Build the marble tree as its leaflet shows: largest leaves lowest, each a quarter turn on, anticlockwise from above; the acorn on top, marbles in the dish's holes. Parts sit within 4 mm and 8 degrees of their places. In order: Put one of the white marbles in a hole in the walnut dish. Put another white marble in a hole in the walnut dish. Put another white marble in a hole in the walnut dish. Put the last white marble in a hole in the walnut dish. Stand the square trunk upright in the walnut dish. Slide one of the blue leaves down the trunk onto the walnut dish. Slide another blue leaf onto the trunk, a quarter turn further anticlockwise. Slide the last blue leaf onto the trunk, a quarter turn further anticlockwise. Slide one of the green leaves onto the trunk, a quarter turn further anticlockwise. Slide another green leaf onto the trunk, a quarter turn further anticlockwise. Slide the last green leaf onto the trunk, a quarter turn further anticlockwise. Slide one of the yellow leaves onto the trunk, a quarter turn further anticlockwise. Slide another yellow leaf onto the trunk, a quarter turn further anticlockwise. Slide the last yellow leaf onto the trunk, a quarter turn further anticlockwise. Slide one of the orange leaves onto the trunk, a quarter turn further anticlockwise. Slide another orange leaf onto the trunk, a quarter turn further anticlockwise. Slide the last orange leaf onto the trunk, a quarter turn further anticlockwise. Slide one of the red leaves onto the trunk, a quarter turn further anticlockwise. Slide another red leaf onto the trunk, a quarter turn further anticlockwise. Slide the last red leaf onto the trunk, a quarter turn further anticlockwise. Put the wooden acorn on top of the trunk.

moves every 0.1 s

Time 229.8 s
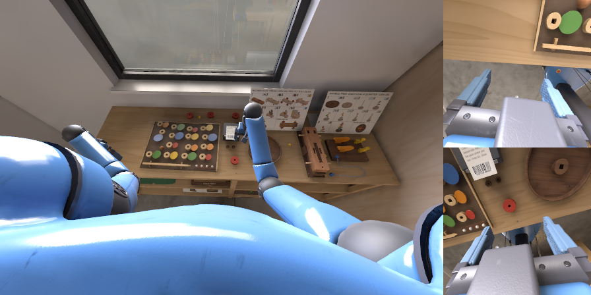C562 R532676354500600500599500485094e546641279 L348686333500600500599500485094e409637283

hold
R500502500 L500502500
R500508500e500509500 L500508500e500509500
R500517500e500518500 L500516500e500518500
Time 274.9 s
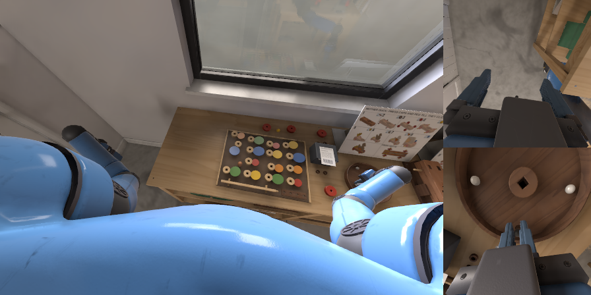C562 R687703300518598510549500413014e605632260 L348686333500600500599500485094e409637283

R499513500
R500506500
hold
R500500500
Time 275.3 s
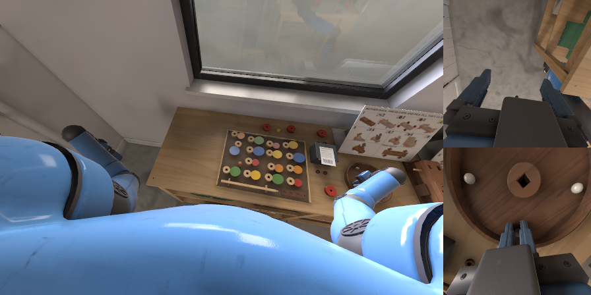C562 R687707300518598510549500413014e606631261 L348686333500600500599500485094e409637283

hold
R500500500500500500510
hold
hold
hold
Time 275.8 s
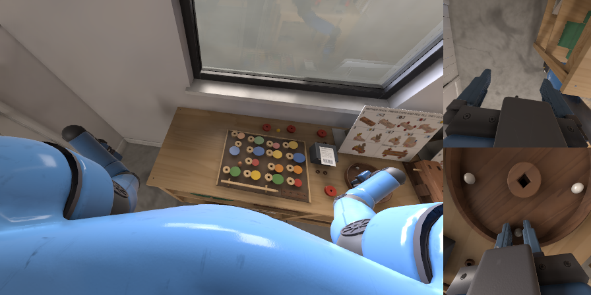C562 R687707300518598510549500413024e606631261 L348686333500600500599500485094e409637283

R500498500
R500493500
R499487500
R497482500500501500500
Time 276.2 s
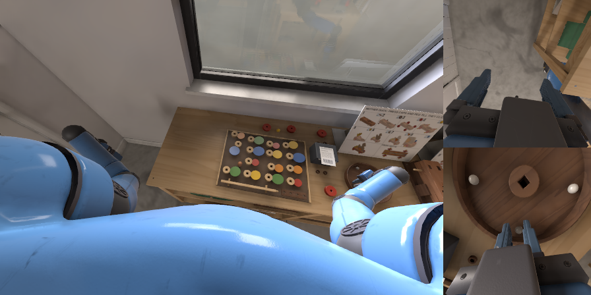C562 R686703300518598510549500413024e605632260 L348686333500600500599500485094e409637283

R492480501500503500500
R478483503500506500500
R462486504499509501500
R448491505499512503500
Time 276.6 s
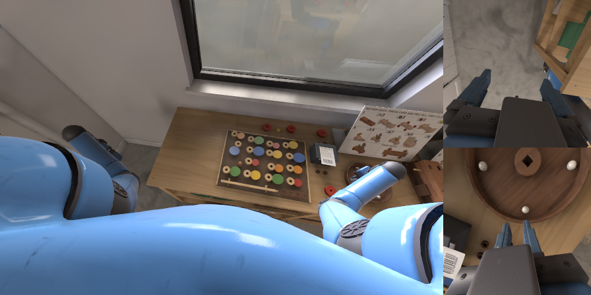C562 R674695302518598508539500408024e596638259 L348686333500600500599500485094e409637283

R439496504499514504500
R435501504499514505500
R435503503498513505500
R436504503498512506500
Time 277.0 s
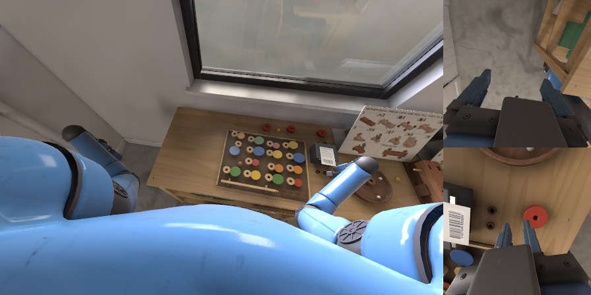C562 R646695303513599502520500402024e578647254 L348686333500600500599500485094e409637283

R435504503499512507500
R434504502499511509500
R433504501499510510500
R433504501500510510500
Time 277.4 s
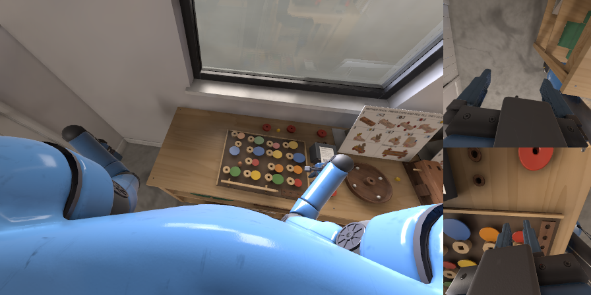C562 R618697304501600500503500400024e565650247 L348686333500600500599500485094e409637283

R434503501500509511500
R433501501500508512500
R433501501501508513500
R433500501501508514500
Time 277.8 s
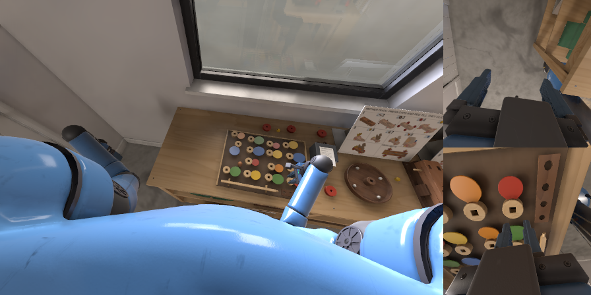C562 R588697305484599502491500400024e556652239 L348686333500600500599500485094e409637283

R432499500501507515500
R432497500502506515500
R432496500503505516500
R432495500503504518500
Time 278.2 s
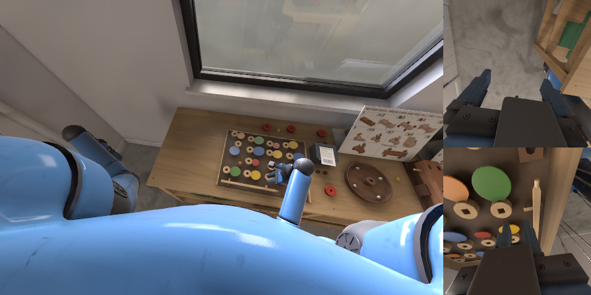C562 R559696305464593507482500402024e551651229 L348686333500600500599500485094e409637283

R432494499504503520500
R431493499505503521500
R433494498504502522500
R439497497504500521500
